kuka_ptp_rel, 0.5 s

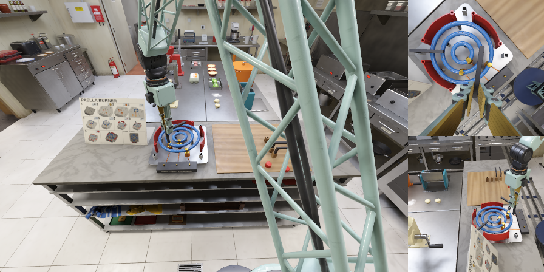R joints -31 30 102 -1 48 82, 673 373 238, 1 -2 -100, -77 -63 1, 11. Torso joints 169. Camera 64 208 726, 75 -2 -67, -3 -100 0

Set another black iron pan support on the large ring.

PTP_REL {A1 -5.55, A2 3.93, A3 -4.20, A4 -0.40, A5 0.54, A6 0.55}
GRIP(0.0)
